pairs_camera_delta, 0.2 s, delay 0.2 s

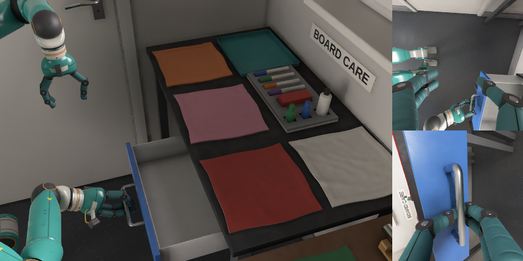R -189 212 1103, 82 18 54, -48 73 48, 0, tips 0 -2 142, 12 3 145, -12 3 145. L -377 -96 1128, 0 74 67, 95 -21 23, 72, tips 0 45 146, 12 -44 147, -12 -44 147. Base. Camera 1622, -1 -73 -68

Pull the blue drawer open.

R: position x=-29 y=+5 z=-10 rotation rx=-0.1 ry=+0.0 rz=+0.0 thumb thumb_x=+0 thumb_y=+13 thumb_z=-9 index index_x=+0 index_y=-14 index_z=-7 middle middle_x=+0 middle_y=-14 middle_z=-7 | L: position x=-1 y=+0 z=+0 grip=+1 thumb thumb_x=+0 thumb_y=+0 thumb_z=+0 index index_x=+0 index_y=+0 index_z=+0 middle middle_x=+0 middle_y=+0 middle_z=+0 | base forward=+0 left=+0 turn_left=+0.0
